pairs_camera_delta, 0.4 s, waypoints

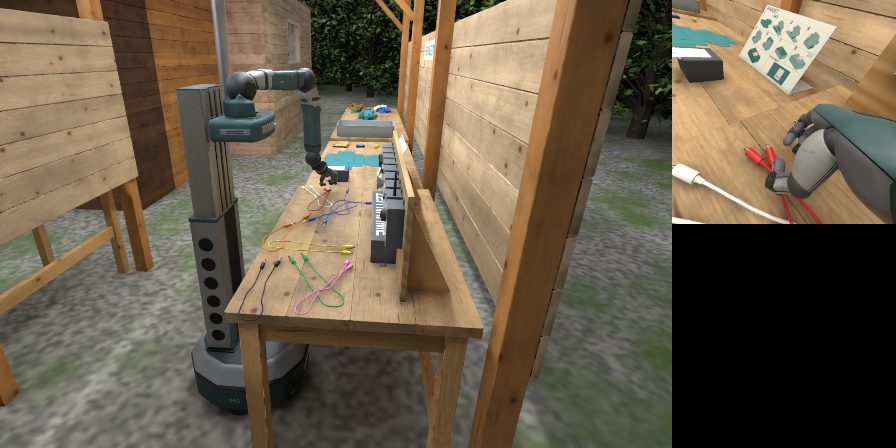R -41 -201 2071, -15 68 71, 93 -14 34, 13, tips 17 27 107, 18 67 108, 6 43 75. Base. Camera 1509, 1 -92 -39

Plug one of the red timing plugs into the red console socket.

position x=-17 y=+19 z=+41 rotation rx=-4.0 ry=-6.3 rz=-4.6 grip=+1 thumb thumb_x=+0 thumb_y=+0 thumb_z=+0 middle middle_x=+0 middle_y=+0 middle_z=+0 | base forward=+0 left=+0 turn_left=+0.0
